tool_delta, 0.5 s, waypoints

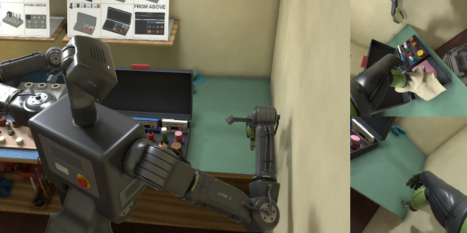R 227 1014 1098, 1 100 0, 4 0 100, 47, tips 14 16 125, 21 78 126, 4 78 126, -13 79 122, -28 81 110. L -348 958 1256, 0 100 -1, -99 0 14, 0, tips 15 -44 123, 21 -57 126, 3 -55 124, -13 -51 122, -28 -53 110. Base. Camera 1953, -2 63 77, 100 4 0

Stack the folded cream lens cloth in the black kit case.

R500500500500500500500t500500500i500500500m500500500r500499500l500500500 L500453532500500500501t502485494i499511496m500504498r500500500l500500500 B500500500
